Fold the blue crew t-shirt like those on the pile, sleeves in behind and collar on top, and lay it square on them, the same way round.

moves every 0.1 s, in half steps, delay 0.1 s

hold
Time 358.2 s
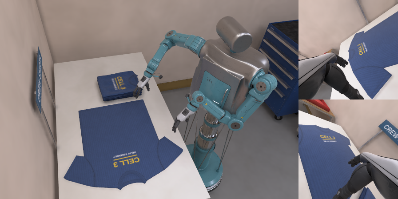C544 R497808585500600500424500435096t515488623i521606624m504606625e550738661 L559803506500600500576500565096t515512623i521394624m504394625e641786503

Le498498489
Le492496469
Le490492458
hold
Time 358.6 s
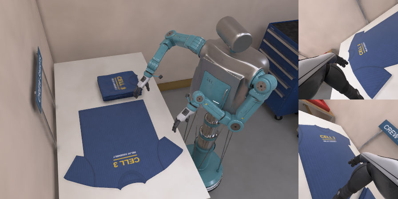C544 R497808585500600500424500435096t515488623i521606624m504606625e550739661 L560803506500600500576500565096t515512623i521394624m504394625e640785498

hold
hold
hold
B500499495
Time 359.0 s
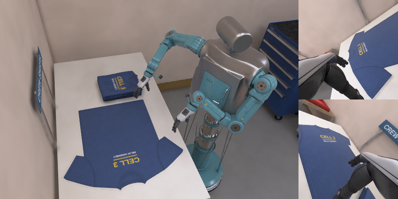C544 R497808585500600500424500435096t515488623i521606624m504606625e550738661 L560803506500600500576500565096t515512623i521394624m504394625e640785497

B499497484
B499494468
B498490453
B498488442
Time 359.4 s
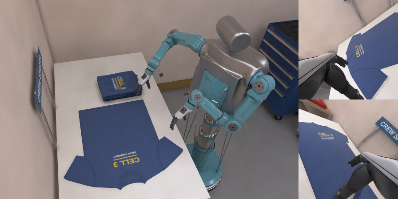C544 R499808598500600500419500442096t515488623i521606624m504606625e558738670 L554803515500600500581500558096t515512623i521394624m504394625e633785499

B497487434
B497486430
B497486431
B497487435
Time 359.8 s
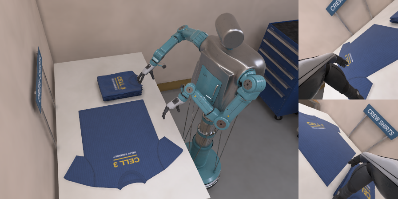C544 R508808630500600500409500459096t515488623i521606624m504606625e580738687 L544803537500600500591500540096t515512623i521394624m504394625e619785505

B497489443
B498491455
B499494469
B500497485
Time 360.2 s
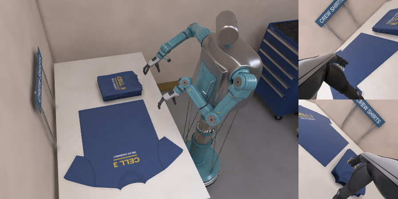C544 R517808650500600500404500473096t515488623i521606624m504606625e597738697 L540803553500600500596500527096t515512623i521394624m504394625e609785510

hold
hold
hold
hold
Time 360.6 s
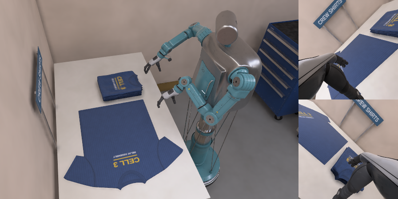C544 R517808650500600500404500473096t515488623i521606624m504606625e598738697 L540803553500600500596500527096t515512623i521394624m504394625e609785510

hold
hold
hold
R492502493t500503501i500497501m500496500 L495502483t500497501i500503501m500504500
R484502486t500509501i500491501m500491500 L491504465t500491501i500509501m500509500
